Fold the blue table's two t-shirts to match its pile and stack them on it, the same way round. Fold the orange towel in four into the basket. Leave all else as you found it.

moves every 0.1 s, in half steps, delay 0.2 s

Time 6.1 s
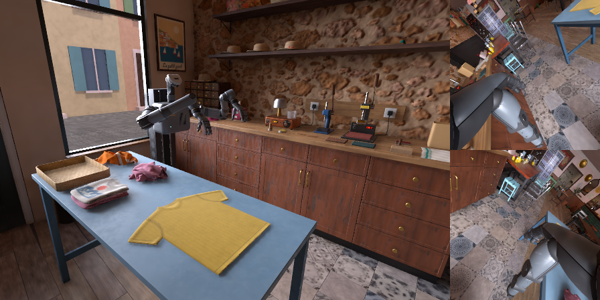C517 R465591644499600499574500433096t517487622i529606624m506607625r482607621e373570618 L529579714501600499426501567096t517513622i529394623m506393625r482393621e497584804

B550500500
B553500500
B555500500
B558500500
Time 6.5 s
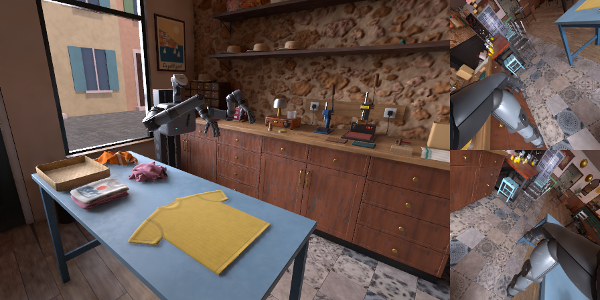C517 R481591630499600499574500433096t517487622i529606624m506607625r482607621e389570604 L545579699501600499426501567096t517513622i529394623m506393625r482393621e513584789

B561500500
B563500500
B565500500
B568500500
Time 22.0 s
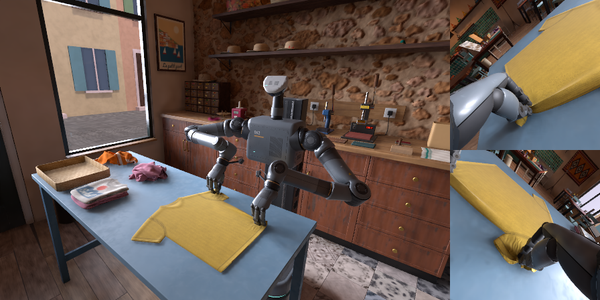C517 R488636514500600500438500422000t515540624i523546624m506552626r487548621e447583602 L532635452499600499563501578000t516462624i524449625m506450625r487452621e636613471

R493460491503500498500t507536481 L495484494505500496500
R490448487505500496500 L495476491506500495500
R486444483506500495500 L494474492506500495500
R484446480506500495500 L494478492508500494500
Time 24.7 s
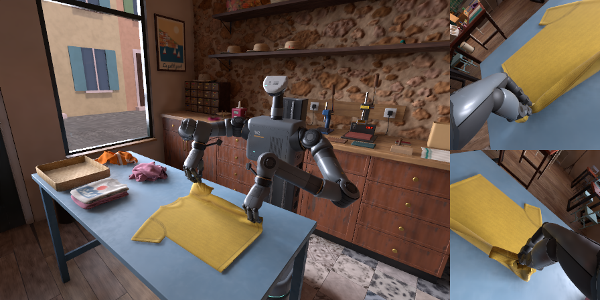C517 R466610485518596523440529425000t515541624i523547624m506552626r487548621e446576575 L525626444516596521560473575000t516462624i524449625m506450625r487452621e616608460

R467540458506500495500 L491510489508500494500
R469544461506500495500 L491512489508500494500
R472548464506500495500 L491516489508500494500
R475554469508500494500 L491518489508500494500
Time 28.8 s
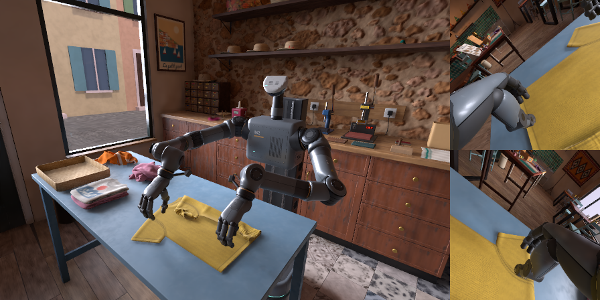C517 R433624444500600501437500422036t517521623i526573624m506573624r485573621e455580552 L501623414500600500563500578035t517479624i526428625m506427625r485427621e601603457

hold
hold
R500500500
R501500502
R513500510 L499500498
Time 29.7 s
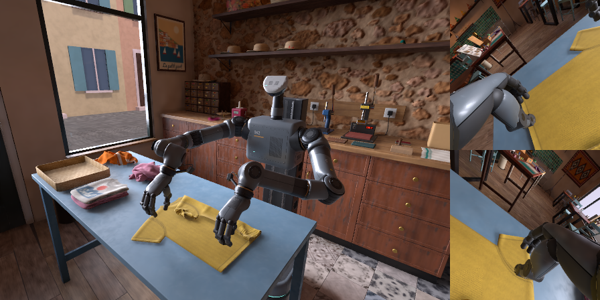C517 R438622448499600500437500422036t517521623i526573624m506573624r485573621e453580556 L500622412500600500563500578035t517479624i526428625m506427625r485427621e599602456

R562502553 L495504494
R560504554 L495506494
R559506555 L495506494
R557510557 L495504494
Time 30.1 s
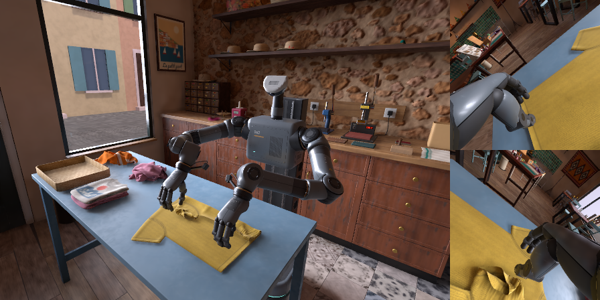C517 R452623459499600500437499422036t517521623i526573624m506573624r485573621e449582566 L499623411500600500563500578035t517479624i526428625m506427625r485427621e598602456

R554516559 L493504495
R549528556 L493504495
R540538547 L495504494
R523542525 L497504492
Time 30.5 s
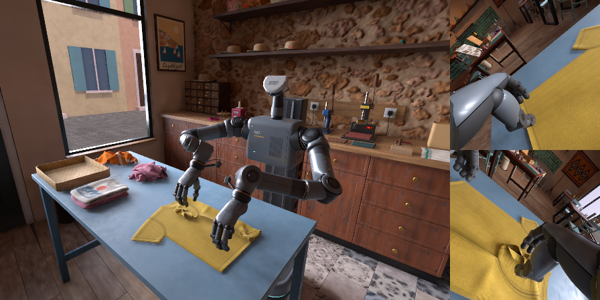C517 R465628473499600500437499422036t517521623i526573624m506573624r485573621e447583575 L497625410500600500563500578035t517479624i526428625m506427625r485427621e596602456

R505538503e506522501 L494504492
R493522488 L494504492
R485508481 L495506494
R475500471 L495506494
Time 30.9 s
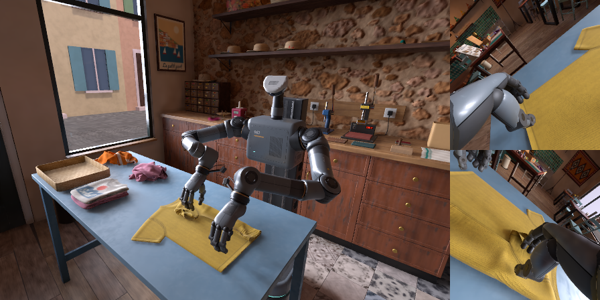C517 R466634474500600500437500422036t517521623i526573624m506573624r485573621e448586577 L496625408500600500563500578035t517479624i526428625m506427625r485427621e595601456

R470500462 L495504494
R468500459 L495504494
R468500459 L495506494
R469500461 L495504494
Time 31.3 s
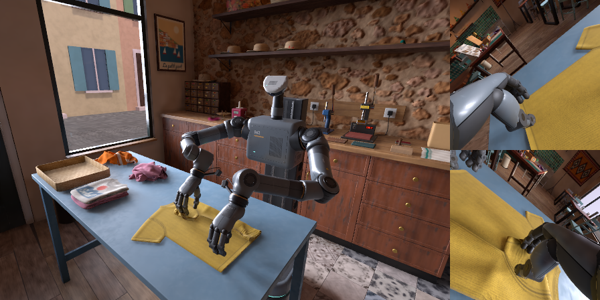C517 R459634465500600501437500422036t517521623i526573624m506573624r485573621e449586572 L495627407500600500563500578035t517479624i526428625m506427625r485427621e594601456

R469500461 L495504494
R468498459 L495504494
R468500459 L495504494
R468500459 L495506494
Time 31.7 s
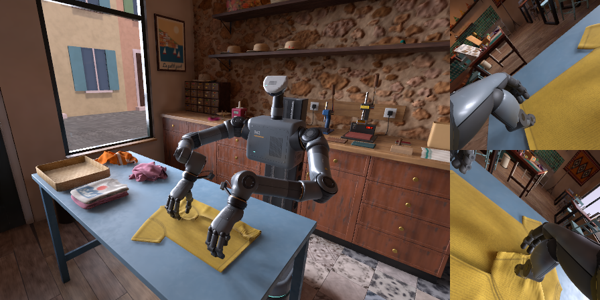C517 R452634456500600501437501422036t517521623i526573624m506573624r485573621e451586565 L494628405500600500563500578035t517479624i526428625m506427625r485427621e592601457

R468500462 L495506494
R466496460 L495504494
R468496462 L495504494
R467488465 L495504494
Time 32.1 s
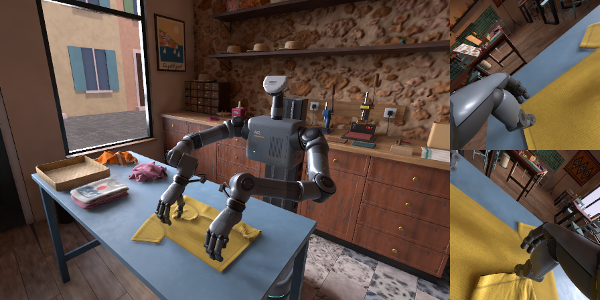C517 R445634449500600501437501422036t517521623i526573624m506573624r485573621e454585557 L493629404500600500563500578035t517479624i526428625m506427625r485427621e591601457

R465482469 L495504494
R465476472 L495504494
R467474475 L495504494
R471478479 L496502495
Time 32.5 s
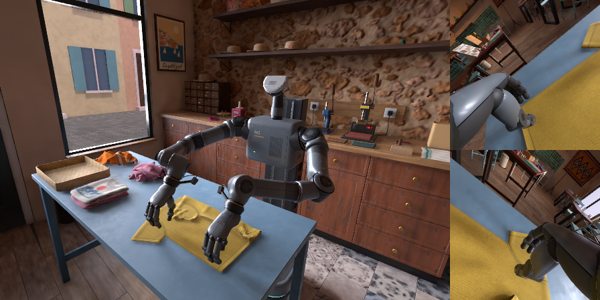C517 R437631442500600501437501422036t517521623i526573624m506573624r485573621e457582550 L491630402500600500563500578035t517479624i526428625m506427625r485427621e589600457

R479484486 L498502497
R491492495
hold
hold
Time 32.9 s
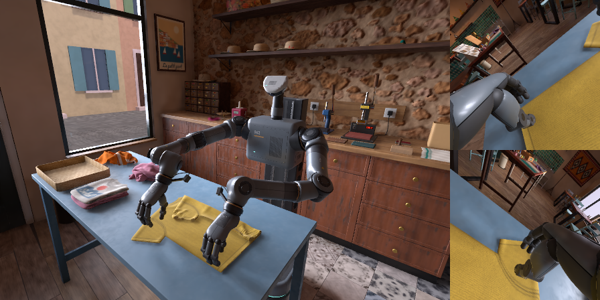C517 R433627438500600501437500422036t517521623i526573624m506573624r485573621e459579546 L491630401500600500563500578035t517479624i526428625m506427625r485427621e588600457

hold
R500498500e503512498 L500500500
Re505516496
R500500500e506518498
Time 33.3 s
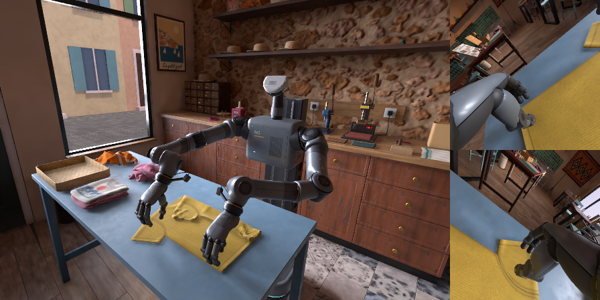C517 R433627438500600501437500422036t517521623i526573624m506573624r485573621e459580546 L491630401500600500563500578035t517479624i526428625m506427625r485427621e588600457

R496500495e509514495 L500502500
R484504487e515502480 L501506502
R474506477 L503510500
R472508474 L503512500
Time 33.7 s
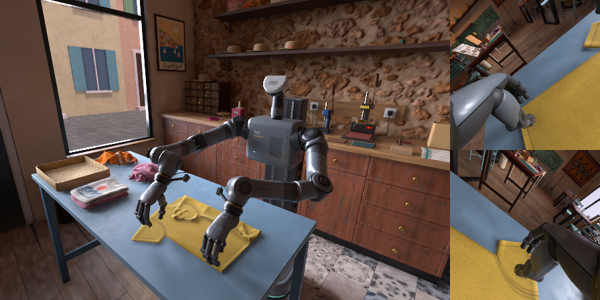C517 R431627437500600501437500422036t517521623i526573624m506573624r485573621e462583544 L491631402500600500563500578035t517479624i526428625m506427625r485427621e588600457

R474514477 L503512500
R478520479 L501512502
R481526482 L501512502
R486532488 L501512502
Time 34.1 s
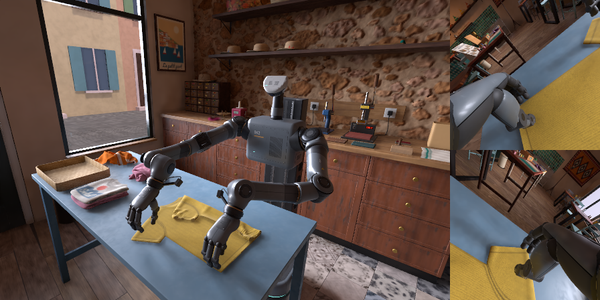C517 R425631431500600501437501422036t517521623i526573624m506573624r485573621e469578535 L491634402500600500563500578035t517479624i526428625m506427625r485427621e589602458

R493534495e527492479 L503510500
R499520498e508502494
L501506502500500500500
R499500498 L500506500
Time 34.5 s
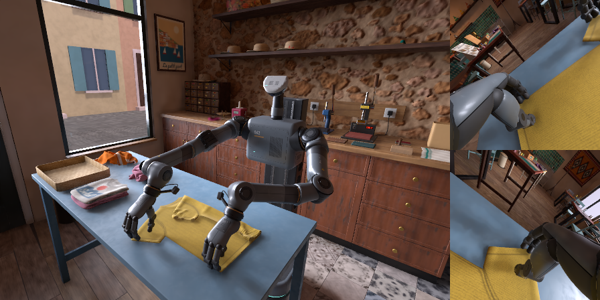C517 R424636430500600500437500422036t517521623i526573624m506573624r485573621e475575529 L491635402500600499563501578035t517479624i526428625m506428625r485427621e589602458

hold
hold
hold
R500504500
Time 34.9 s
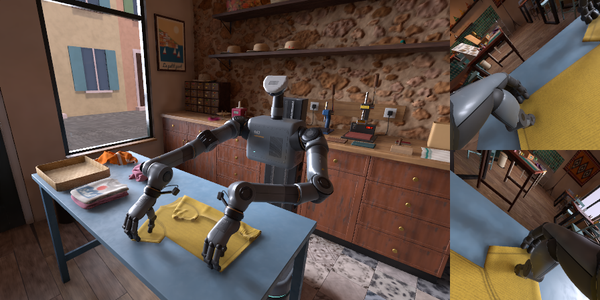C517 R424636430499600500437500422036t517521623i526573624m506573624r485573621e475575529 L491635402499600499563501578035t517479624i526428625m506428625r485427621e589602458

R500506500
hold
hold
Rt499500500
Rt500503500i500498500m500497500r500498500 Lt500497500i500502500m500503500r500503500
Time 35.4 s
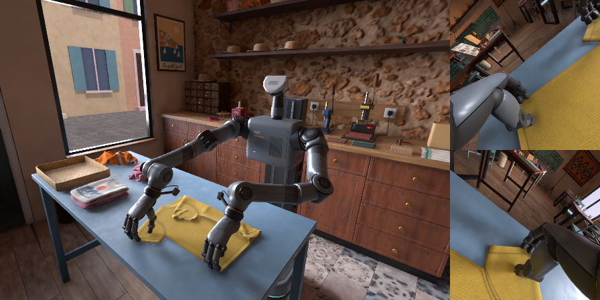C517 R424637430499600500437500422036t517521623i526573624m506573624r485573621e475576529 L491635402499600499563501578035t517479624i526428625m506428625r485427621e589602458

R498502501t500505500i500496500m500495500r500496500 L504506502t500495500i500505500m500505500r500505500
R500502503e492516509 L505506503m500505500
R501502504t500504500i500496500m500495500r500496500e486516514 L505506503t500495500i500505500m500505500r500505500
R504504505t500504500i500496500m500495500r500496500e486514511 L504506505t500496500i500505500m500505500r500505500
R505504503i500496500m500495500r500496500 L505506503t500496500i500505500m500505500r500505500e510498497
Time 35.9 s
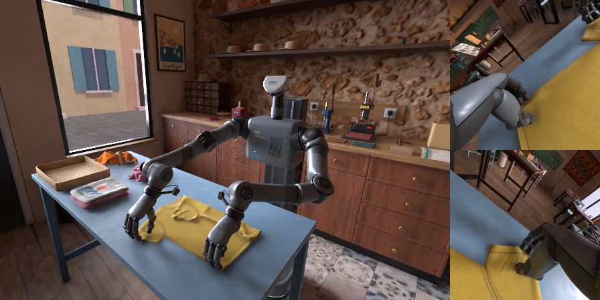C517 R424637431499600501437500422026t517526623i525568624m506567624r486568621e473578531 L492635403499600499563501578024t517474624i525433625m506434625r486433621e590603458

R504504505t499503500i500496500m500495500r500496500 L505506503t500496500i500505500m500505500r500505500
R504504505t500503500i500496500m500495500r500496500 L505506503t500496500i500505500m500505500r500505500
R504504505t500503500i500496500m500495500r500496500 L505506503t500496500i500505500m500505500r500505500
R504502505t500503500i500496500m500495500r500496500 L505506503t500496500i499505500m500505500r500505500
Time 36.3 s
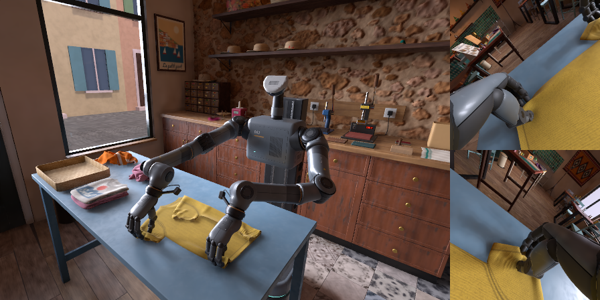C517 R425637432499600500437500422017t517530623i525564625m506562624r486564621e470580534 L493635404499600499563501578014t517470623i525438625m506439625r486439621e592602457

R502502506t500503500i500496500m500495500r500496500 L505506503t500496500i499506500m500505500r500505500
R501502504t500503500i500495500m500495500r500496500 L505506503t500496500i499506500m500505500r500505500
R502502503t499503500i500495500m500495500r500496500 L505506503t500496500i499506500m500505500r500505500
Rt499503500i500495500m500495500r500496500 Lt500495500i499507499m500506500r500505500
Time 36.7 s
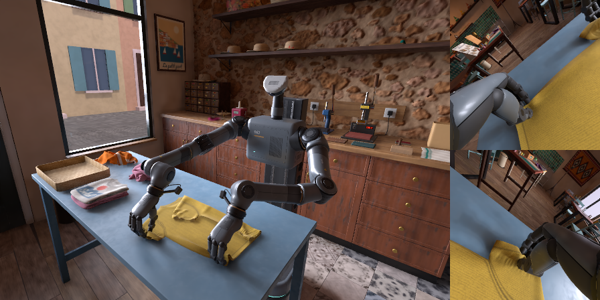C517 R426637433499600500437500422007t517534623i525559625m506555624r486559621e468582536 L494635405499600499563501578004t517465624i524444625m506445625r487445621e593603458

Rt500503500i500495500m500495500r500496500 Lt500495500i499507499m500506500r500505500
R500502500t500503500i500495500m500495500r500496500 Lt500493499m500506499r500505500
Rt500504501i499494500m500496500r500496500 L501506502t501485495i499510496m500505497
R501492502t500505500i499494499r500496500 L501502502500500500500t503471488i499517493m500510495
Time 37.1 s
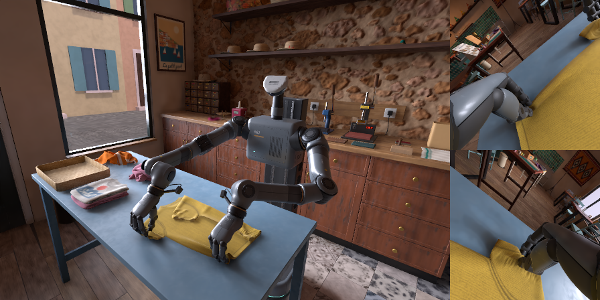C517 R426637433499600500437500422000t517536623i524553625m506550625r487554621e468583537 L494635405499600499563501578000t517465625i524449625m506449626r487451621e593603458

R502478503498500501500t500507499r500496500 L504494502498500501500t505461481i498523489m500513493
R505460506495500504500t500505499i500497499r500496500 L505484503495500504500
R509446511495500504500t502518494i499490496m500494497 L507476505494500505500
R514442517494500505500t504530487i499483492m500490494 L506474508494500505500
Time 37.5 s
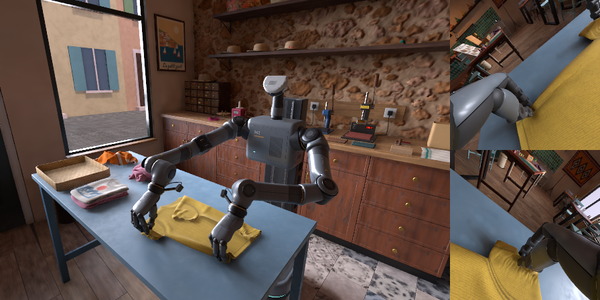C517 R427632434498600499437498422000t517536625i524551625m506550626r487549621e465583540 L494633405498600498563503578000t516465625i524450625m506449626r487453621e595603458

R516446520494500505500t505539480i498478489m500487492 L506478508494500505500
R520452525492500506500m500488493 L506484508492500506500
R524456530492500506500m500487493 L507488509492500506500
R526460533492500506500t506537481 L507488509492500506500
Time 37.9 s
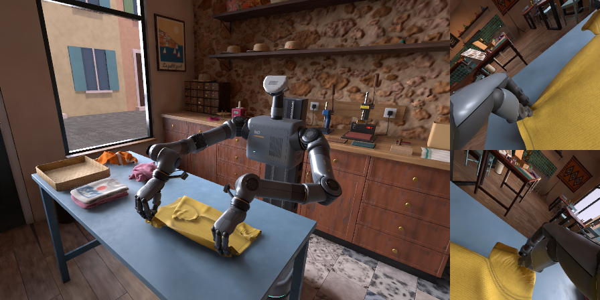C517 R431620439493599493437490423000t516538624i524550625m506550626r487548621e458583549 L496628407493599491562511577000t516465624i524450625m506449626r487453621e599604458

R527464535492500506500 L507490509492500506500
R524474530495498504500 L506496508494500505500
R517484522497498502500 L505500503497500502500
R510492510498500501500 L501500502498500501500
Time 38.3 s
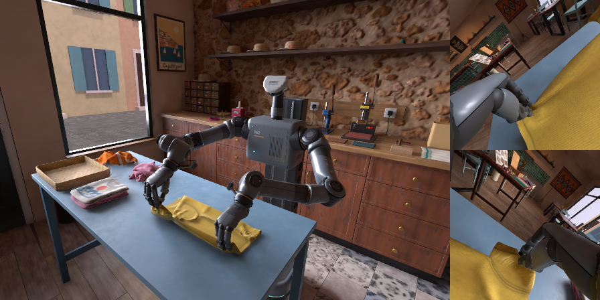C517 R436613445489599488438484423000t516538624i524550625m506550626r487548621e453584558 L497627409489599487562517577000t516465624i524450625m506449626r487453621e603606458

R502498503
hold
hold
hold
hold
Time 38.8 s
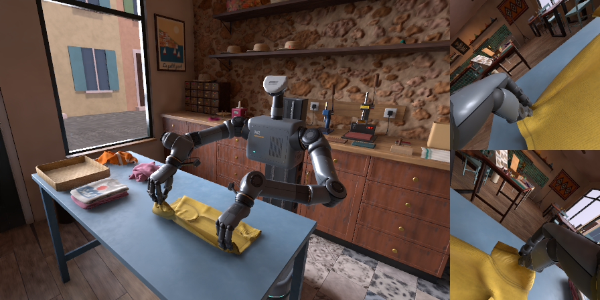C517 R437612446489599487438483423000t516538624i524550625m506550626r487548621e452584560 L497627409489598486562518577000t516465624i524449625m506449626r487453621e603606459

hold
R507496509498500501500e497508510 L502500503498500501500
R517492522495500504500e493512523 L505500506495500504500
R528490536494500505500 L509500508494500505500
R535492544492500506500 L510500513492500506500
R538498549491500507500 L510502513492500506500
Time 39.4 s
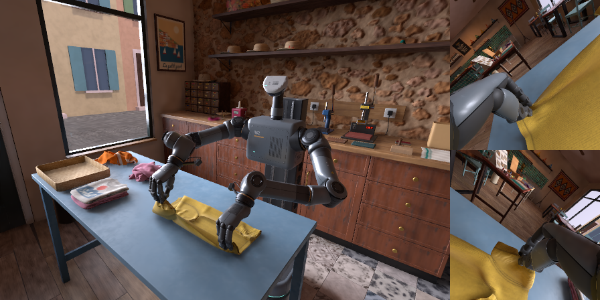C517 R440611451486598484439479424000t516538624i524550625m506550626r487548621e451585565 L498627409487598483561521576000t516464624i524449625m506449626r487453621e605608459

R538504549491500507500 L509502511492500506500t506461481
R536514546492500506500 L509502511492500506500
R535522544494500505500 L509502511492500506500
R533530542494500505500e499518541 L509504511492500506500
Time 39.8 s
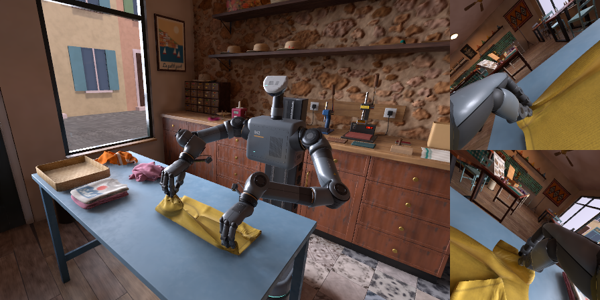C517 R448612461481595477440470425000t516538624i524550625m506550626r487548621e448587576 L500627412482596477560529575000t516464624i524449625m506449626r487453621e610610461

R532534541492500506500e503522539 L509506511492500506500
R528538536493502508500e503520536 L509510511492500506500
R526544533493500508500e506522533 L509512511491500507500
R522550528494500505500e506522533 L507514509491500507500
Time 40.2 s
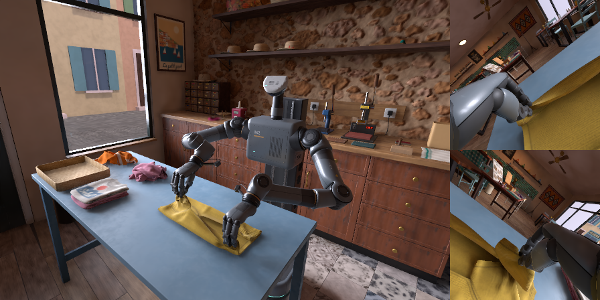C517 R455619469476593472442463428000t516538624i524550625m506550626r487548621e448591585 L502628414478593472558536573000t516464624i524449625m506449626r487453621e614613464

R519550524494500505500e504514525 L507518509493500508500
R515542516495500504500e491472507 L506514508494500505500
R510532510497500502500e477424490 L505510506495500504500
R502516506e483434485
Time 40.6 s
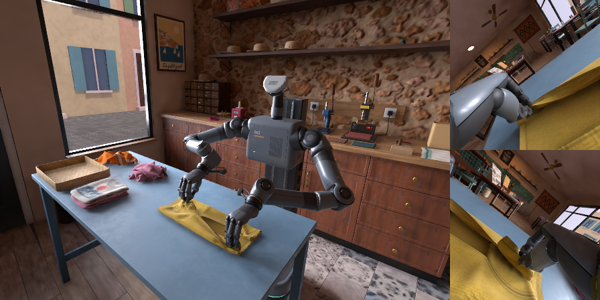C517 R460629475473590467444457429000t516538624i524550625m506550626r487548621e448592590 L503631416473590466556543570000t516464624i524449625m506449626r487453621e618617467

Re495474494
L500500500
hold
hold
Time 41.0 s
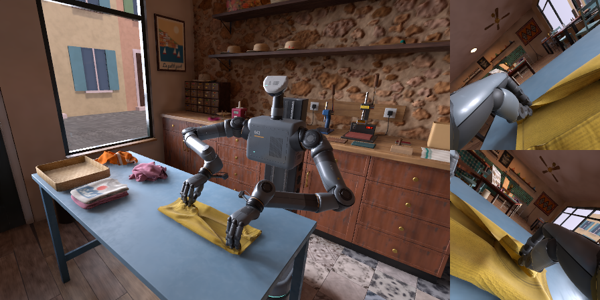C517 R460631475472590466444456430000t516538624i524550625m506550626r487548621e446583588 L503632416472590465556545570000t516464624i524449625m506449626r487453621e618617468

hold
R503500500503500498500t505536482i498479490m500487493 L501500502503500498500t505462482i498523489
R506500501506500495500t504525489i499488495m500496496r499506501 L501500502508500494500t504473488i499513494m500505495r499494501
R507500499511500491500t501501497i501509501m500512500r499514501 L502500503513500490500t501497497i501494499m500488500r499484501
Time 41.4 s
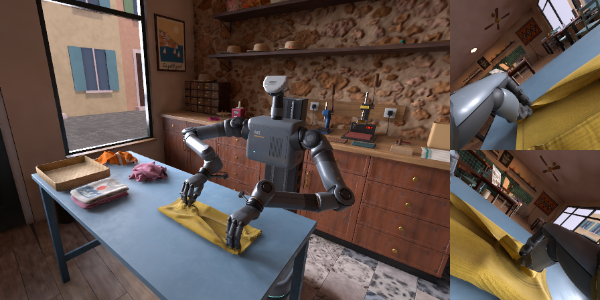C517 R460631475473590467444457429000t516538624i524550625m506550626r487548621e446583588 L503632416472590466556544570000t516464624i524449625m506449626r487453621e618617468

R508500501516500488500t501484500i502519501m500523501r498524502 L504500505516500488500t500514500i502480500m500482499r498477500
R508500501517500486500t501480500i502522499m500519500r498517500 L504500505516500488500t500518500i502480499m500484499
R508500501516500488500m500513499r499510499 L504498505516500488500t500518501i502483500m500488499e490478480
R508502501516500488500t500493500i501507499m500504498r500504499 L504498505516500485500t500507500i501494500r500495499
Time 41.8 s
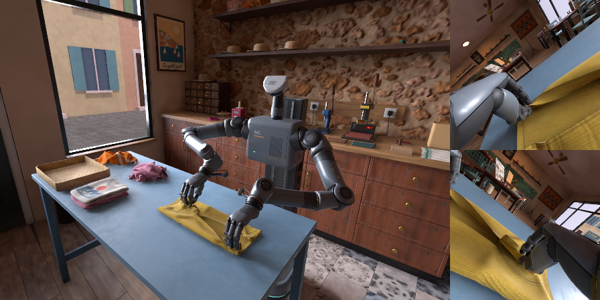C517 R462632476480595476441468426015t517532623i525562626m506565626r486566622e446581585 L504633417479594475559533574015t517468623i525437625m506435625r486435622e616614465

R510502503517500486500 L504498505516500485500
R508502501517500486500 L502500503516502488500t500499500
R508500501516500488500 L502500503516500488500
R508500501513500490500 L502500503514500489500
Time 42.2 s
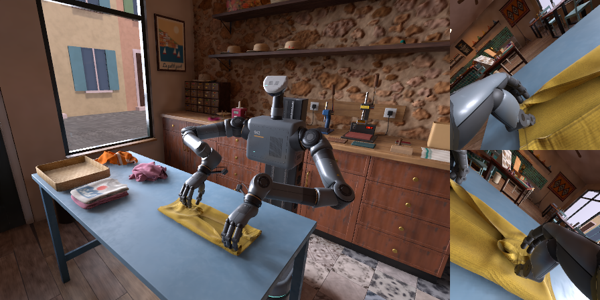C517 R464632477490599489438486423036t517520624i526573624m506573624r485572621e446580582 L505633419490599488562516577036t517480624i526427625m506427624r485427621e613610461

R507502502508500491500 L504500505509500493500
R512502509 L510500510505500496500
R521500517503500498500 L516500520503500498500
R531502526 L526500530503500498500
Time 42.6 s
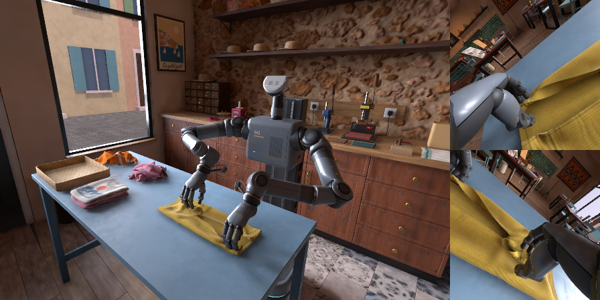C517 R466633477497600496437495422036t517520624i526573624m506573624r485572621e446580580 L506633420496600495563506578036t517479624i526427625m506427624r485427621e611609460

R540502535503500498500 L533500538503500498500m500501500
R542502541505500496500 L536498543505500496500
R539498540505498496500 L535494541505502496500
R529486541504494499500 L532482534503506498500
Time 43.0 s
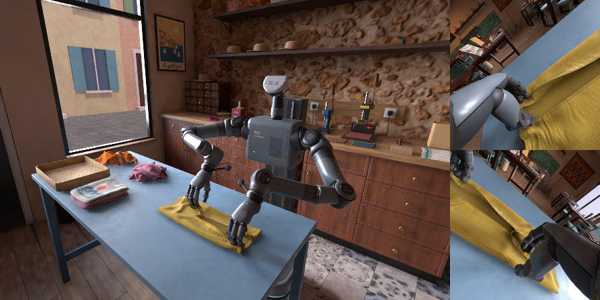C517 R475633485498600499437498422036t517520624i526573624m506573624r485572621e446580583 L513633428498600498563503578035t517479624i526427625m506427624r485427621e617610462

R520474538503490500500 L531468524502510499500
R505462532502488499500 L527458512502514499500
R492454529502486499500 L522456503502516499500
R483456524500484500500 L516460498499518498500e520472490
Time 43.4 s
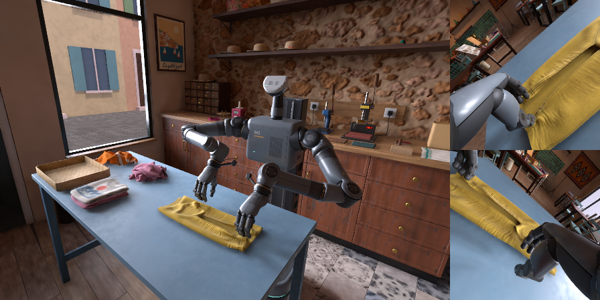C517 R479628493499600500442500418036t517520624i526573624m506573624r485572621e445576589 L520627434499600500568501573035t517479624i526427625m506428624r485427621e624608463

R478462520500482500500 L513466494500518500500
R473468521502480499500 L511468491500518500500
R470468521502480499500 L511472491500520500500
R467470523500480500500 L511472491500520500500
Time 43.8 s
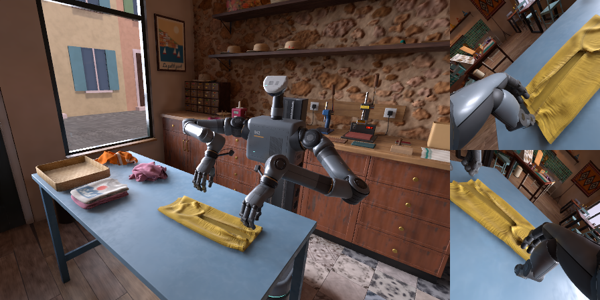C517 R475620497499600500452500412036t517520624i526573624m506573624r485572621e445568600 L523620433499600499576501565035t517479624i526427625m506428624r485427621e628603461

R464472526500480500500 L511474491500518500500
R461474525500478500500 L512476493500520500500
R457478526500480500500 L512480493500520500500
R454480526499480498500 L511482491502518499500
